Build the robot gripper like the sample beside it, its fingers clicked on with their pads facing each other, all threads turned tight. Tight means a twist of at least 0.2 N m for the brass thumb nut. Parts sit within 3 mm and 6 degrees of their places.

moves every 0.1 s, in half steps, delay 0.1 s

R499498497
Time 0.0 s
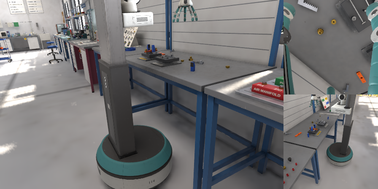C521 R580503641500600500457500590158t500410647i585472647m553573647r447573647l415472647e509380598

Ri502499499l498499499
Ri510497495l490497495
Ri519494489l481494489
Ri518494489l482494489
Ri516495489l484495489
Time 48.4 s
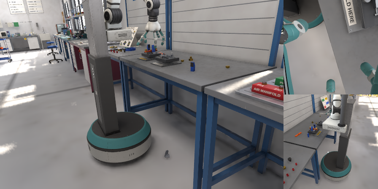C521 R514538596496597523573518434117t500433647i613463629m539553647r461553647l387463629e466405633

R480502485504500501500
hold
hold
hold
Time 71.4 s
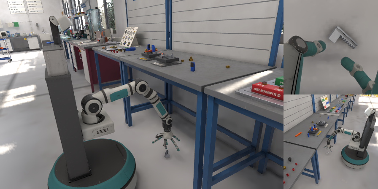C521 R538756600500600499549501587098t500473647i620461622m515522647r431595629l388464629e487609573

hold
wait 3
R501498498
hold
R501498498
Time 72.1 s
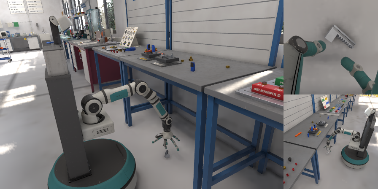C521 R538757601500600500550500587098t500473647i620461622m515522647r431595629l388464629e487610574

hold
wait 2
R505524498502504501500i501500499r500501499l499500499
R510552496502508501500
R511570494500510500500
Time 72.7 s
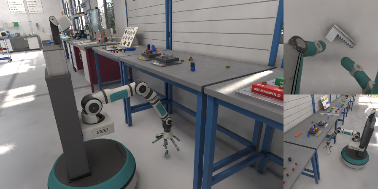C521 R539758601500600500550500586098t500473647i620461622m515522647r431595629l388464629e487612574

R512568496500510500500r500499500
R508564497502508501500l501500500
R504554500
R502546501501502498500r500501500l501500500
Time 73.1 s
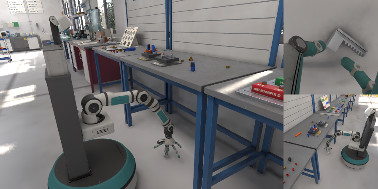C521 R541774600499600500556501583097t500473647i620461621m515522647r432594630l388464629e488628573

R500538500r500501500l499500499
R500522500r500501500l499500500
Rr499500499
Rl499500499
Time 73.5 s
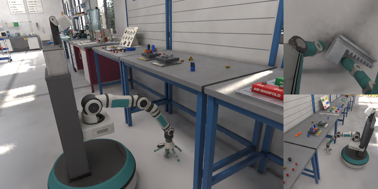C521 R541782600499600500557500582098t500473647i620461621m515522647r431595630l390464630e487638572

Rl499499499
hold
Rr500501500
Rt500502500m500499500
hold
Rr500501499
Rt500502500m499499500
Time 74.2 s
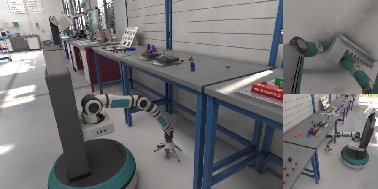C521 R541782600500600500557500582097t500475647i620461621m515521647r431596629l388463629e487637572

hold
Rt500502500r499500500
Rt500502500m499499500r500499500
Rr500499500
Rt500502500r500500499
Rt500502500m499499500r500501500
Rr500501499
Rt500502500r500501500
Rt500502500m499499500
hold
Rt500502500r499500499
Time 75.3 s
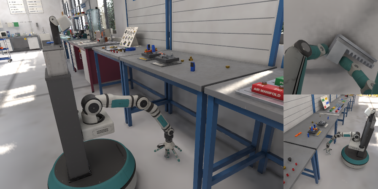C521 R541782600500600500557500582091t500481647i620461621m513519647r431596629l388463629e487637572

Rm500499500
Rt500502500
Rt500502500m500499500r501500500
Rm499499500
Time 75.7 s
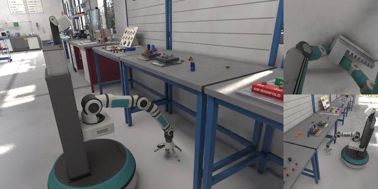C521 R541782600500600500557500582089t500482647i620461621m513518647r431595629l388463629e487637572

Rt500502500
R496496500
R493492501t500502500r499500500
R491490501
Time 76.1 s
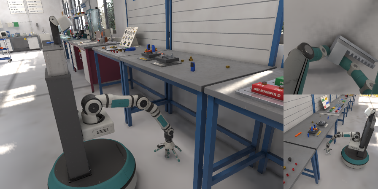C521 R541782600500600500557500582087t500484648i620461621m513518647r432594630l388463629e487637572

R488490502
R488490504t500502500r500500499
R488490504
R488492504
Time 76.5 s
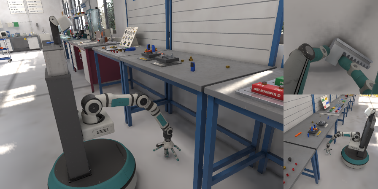C521 R539780601500600500557500582087t500485648i620461621m513518647r431594630l388463629e487634573

R486494503t500502499m500499500r500501499
R488494502r500501499
R490496503t500502500r499501500
Rt500502499
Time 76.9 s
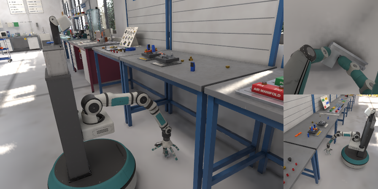C521 R536779601500600500557500582082t500487647i620461621m512517647r433592632l388463629e487631575

Rr499501499
Rt500502500r499501499
Rt500502500
Rt500499500m501501500r499501499
Rt500499500
Rt500499500r500501499
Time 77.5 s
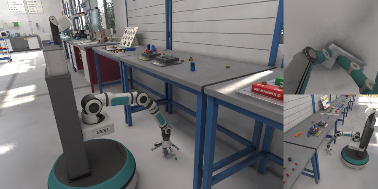C521 R536779602500600500557500582083t500490647i620461621m513517647r431594630l388463629e487631575

Rt500499500
Rm500501500
Rt500499500
Rt500499500
Rt500499500m501501500
Rt500499500
Rt500499500
Rt500499500m501501500
Rt500499500
Rt500499500
Rt500496500i499500501m501502500
R508496497501498507500
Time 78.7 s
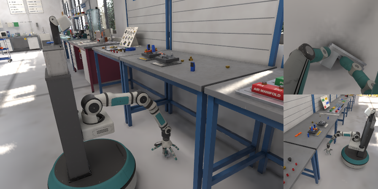C521 R536779602500600500557500582088t500486647i620461621m514520647r431595629l388463629e487631575

R517494496503498514500t500496500i499500501
R523492496506498517500t500496499i498500502
R525490497507498520500
R522490498507498520500t500496499i498501502
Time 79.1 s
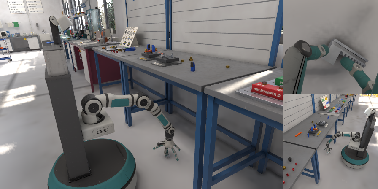C521 R539778601489599503556504583092t500481646i618461623m515521647r431595629l388463629e488635572

R519492497507498516500t500495500
R510496497503498508500t500494501i498501502
Ri498501502
R500498500
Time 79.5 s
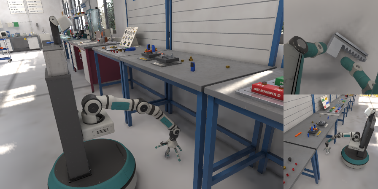C521 R542777601480598506554506584096t500475646i616463626m515521647r431595629l388463629e488644568

Ri498500502
Ri498500501
Ri499500501
hold
Ri499501501
R500500500i499501501
R500508500
R498518499i499500500
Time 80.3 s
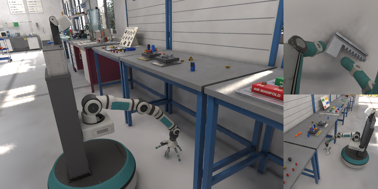C521 R542777601480598506554506584097t500474647i612464629m515521647r431595629l388463629e488644568

R500524500
R500522500
R500512500
hold
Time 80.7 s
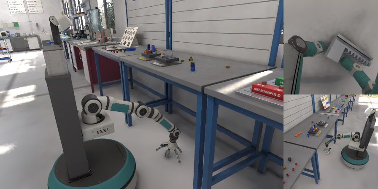C521 R542782601480598506554506584097t500474647i610464630m515521647r431595629l388463629e486651567

hold
Rt500504501m498497500
hold
Rt500504500
Rt500504500m498497500
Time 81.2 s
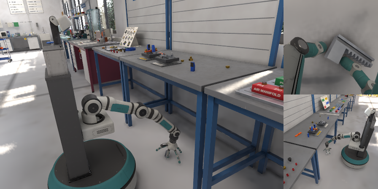C521 R542782601480598506554506584094t500477647i610464631m514520647r431595629l388463629e486652567

Rt500504500
Rt500504500m498497500
Rt500504500
Rt500504500m498497500
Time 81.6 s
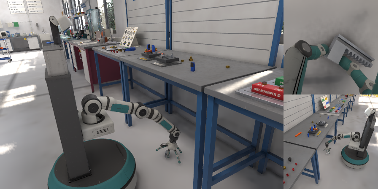C521 R542782601480598506554506584088t500482647i610464631m512517647r431595629l388463629e486652567

Rt500505500
Rt500505499
Rt500505499m499497500
Rt500505499
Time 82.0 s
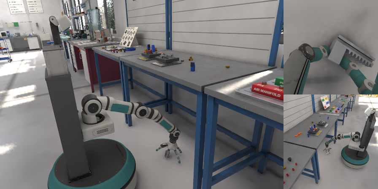C521 R542782601480598506554506584086t500484648i610464631m512517649r431595629l388463629e486652567

Rt500505499
Rt500505499m499496499
Rt500505499
R497496501499500493500
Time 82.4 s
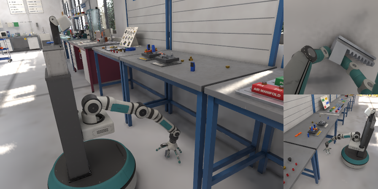C521 R542782601480598506554506584086t500487649i610464631m513518650r431595629l388463629e486652567

R495494502497500486500
R492490503495500481500
R491490501494500478500
R490490503495500476500
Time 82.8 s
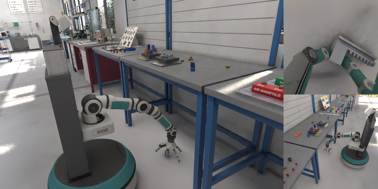C521 R541781601491600503555503584086t500487649i610464631m513519651r431595629l388463629e487643570

R491492501495500476500
R490492503494500478500
R490492503494500478500
R490492503494500478500
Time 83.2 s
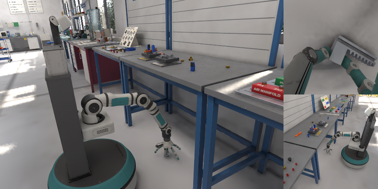C521 R540780601508600499554497584086t500487649i610464631m513519651r431595629l388463629e487633575

R490494503496500479500
R493496501496500479500
R493496501497500481500
R493496501497500486500
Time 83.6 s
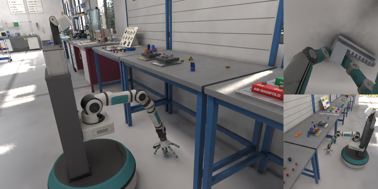C521 R538779602523597495553491584086t500487649i610464631m513519651r431595629l388463629e485628579

R495496502
R497496501499500497500
hold
R501498498
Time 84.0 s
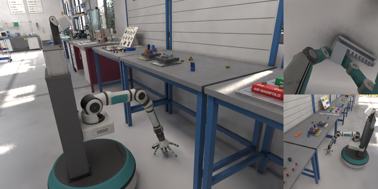C521 R537779602528596494553490584086t500487649i610464631m513519651r431595629l388463629e483627581

hold
R498498499499500497500
R493496501500500496500
R490496503500500494500
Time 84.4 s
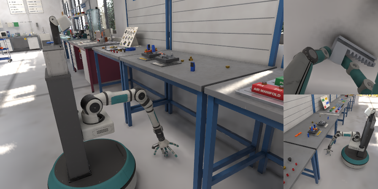C521 R537779602529595494553490584086t500487649i610464631m513519651r431595629l388463629e483627582

R490496503
R490496503500500496500
R488496502500500496500
R487498501499500497500
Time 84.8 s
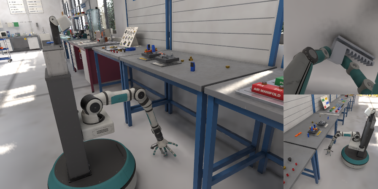C521 R535778603532594494552488584086t500487649i610464631m513519651r431595629l388463629e482626583

R489498500
R489498500
R491498501
hold
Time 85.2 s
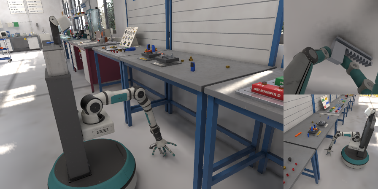C521 R533778603533594493552488584086t500487649i610464631m513519651r431595629l388463629e481625585

hold
R498500499
R496500498500500504500
R496500500502500512500
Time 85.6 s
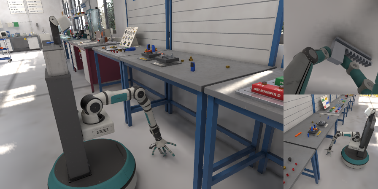C521 R532778603533594493552488584086t500487649i610464631m513519651r431595629l388463629e481625585

R498500499503500514500
R499498497504500517500
R500498500504500517500
R502498501504500517500
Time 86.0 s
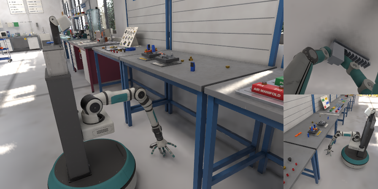C521 R532778603522597495554492584086t500487649i610464631m514519651r431595629l388463629e483625583

R501498498503500519500
R501498498504500521500
R502498501505500524500
R504500500506500528500
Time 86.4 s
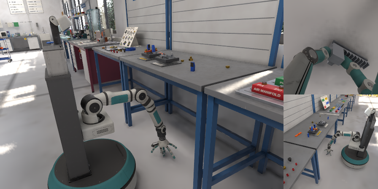C521 R532779603508600497554498584086t500487649i610464631m514519651r431595629l388463629e485626579

R506500500507500531500
R504500500508500533500
R504500500506500533500
R505500498508500529500
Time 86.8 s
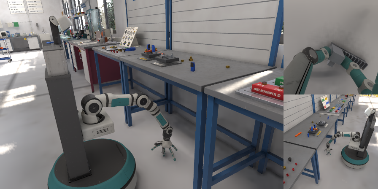C521 R532779603485599502554507584086t500487649i610464631m514519651r431595629l388463629e487634574

R503500499506500522500
hold
R500498500
hold
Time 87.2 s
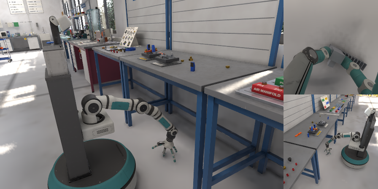C521 R532779603472596505553511584086t500487649i610464631m514519651r431595629l388463629e487645570

hold
R496496500498500488500
R491496501495500476500
R486494503494500467500
R482494501493500465500
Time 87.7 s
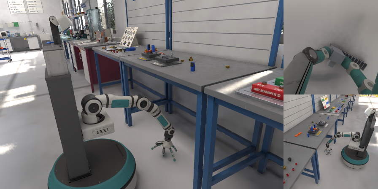C521 R532779603484599503554507584086t500488649i610464631m514519651r431595629l388463629e487638572

R482494501493500465500
R484494502495500465500
R487496501496500472500
R490496504498500480500
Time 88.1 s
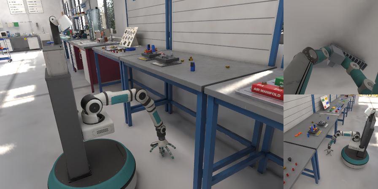C521 R529778603509600498554497584086t500487649i610464631m514519651r431595629l388463629e485626579

R493498501498500484500
R493498501497500486500
R492500503498500488500
R488500504
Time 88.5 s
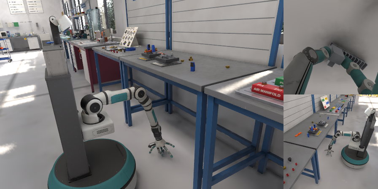C521 R527778604520598496554492584086t500487649i610464631m514519651r431595629l388463629e483623583

R488502502500500500500
R489504500500500504500
R489506500501500509500
R489506500502500512500
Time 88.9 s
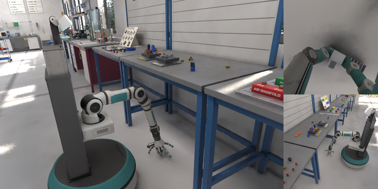C521 R525779604520598496553492584086t500488649i610464631m514519651r431595629l388463629e482623584

R491508501503500514500
R494508500503500514500
R493510501504500512500
R493508501502500512500
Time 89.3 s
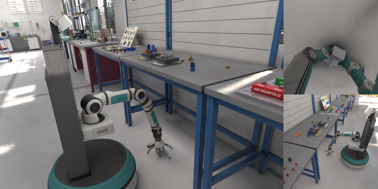C521 R523781604510599498554496584086t500487649i610464631m514519651r431595629l388463629e483625583

R495508502503500510500
R497506501501500507500
R496506498
R498502499502500501500
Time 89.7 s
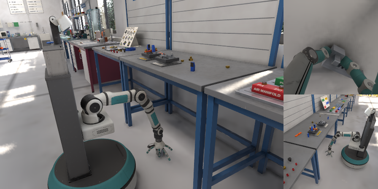C521 R522784605504600499554499584086t500487649i610464631m514519651r431595629l388463629e483628582

R500500500502500501500
hold
R500498500
Rt500505497i503499499m494492496r517475517l499500500
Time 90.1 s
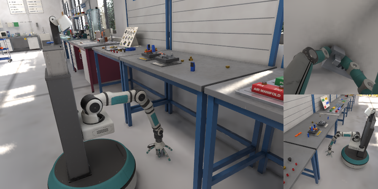C521 R521784605503600500554499584086t500488649i610464631m514519651r431595629l388463629e483629581

R500498500500502500500r520472517
Rr519473514
Rt500504498r512484505
Rr508489501
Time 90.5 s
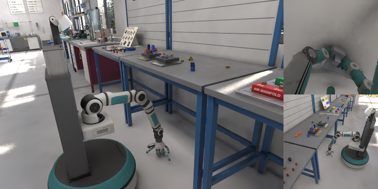C521 R521784605503600499555499584063t500488648i613463629m513519650r451568646l387463629e483629581

Rr507490500
Rr507490500
R501498503r507491500
R500488504500498500500r507491500
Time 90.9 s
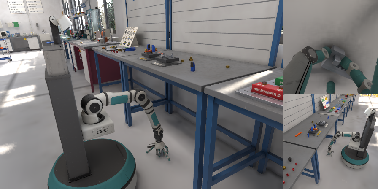C521 R521784605503600499555499584053t500488648i613463629m513519650r460555646l387463629e483629581

R499466502r507491500
R502450501500508500500r507490500
R504452502502524501500r507490500
R507464505502544501500r507490500
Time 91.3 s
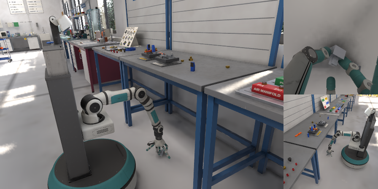C521 R522777605503600499558499581044t500488648i613463629m512519650r468544646l387463629e483623582

R509484506502566501500r507490500
R509496506502568501500r507490500
R505502504502546501500r507490500
R505500504502526501500r507491500
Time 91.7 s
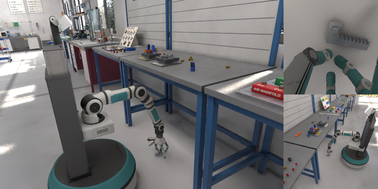C521 R523774607502600500587498549026t500492647i613463629m508511647r476533647l387463629e483620581

R504500502502520501500r507491500
R504498502502520501500t500490501m503503500r504494501
R502498501500518500500t500493499m505506500r506491500
R502498501500518500500t500489500m506508500r503496500
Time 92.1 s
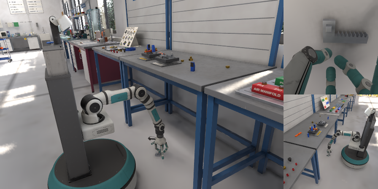C521 R524774607502600500594498535022t500487647i613463629m509512647r483524647l387463629e484621581

R502498501500518500500t500488500m506508500r501499499
R504498502502520501500
R503500503502520501500t500494500
R502500501500518500500
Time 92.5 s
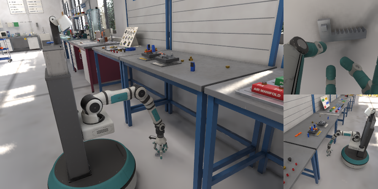C521 R525774607502600500598498521035t500474647i613463629m515520646r485521646l387463629e484622581

R502498501500518500500
R504498502500520500500
R504500502500520500500
R501500503502518501500
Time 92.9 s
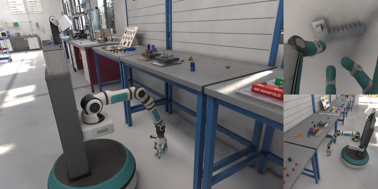C521 R525775608501600500600499507037t500474647i613463629m516521647r485522646l387463629e484622581

R501498503502518501500
R502498501500518500500
R502498501500518500500
R502498501500518500500
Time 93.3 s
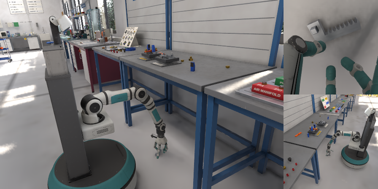C521 R526775608501600500600499494037t500474647i613463629m516521647r485522646l387463629e484623581

R504498502500516500500
R504498502500514500500
R502498501502514501500
R502498501502514501500
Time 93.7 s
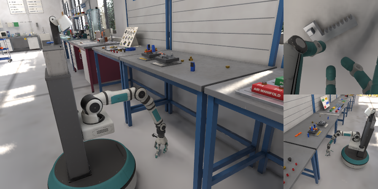C521 R526775609501600500598499482037t500474647i613463629m516521647r485522646l387463629e484623581

R502498501500514500500
R501498503500514500500
R501498503500514500500
R502500501500512500500
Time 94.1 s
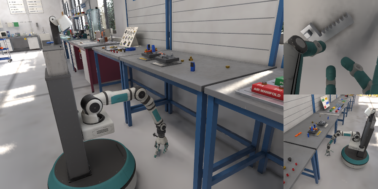C521 R527775609500600500596500471037t500474647i613463629m516521647r485522646l387463629e484624581

hold
hold
hold
R485502505500508500500
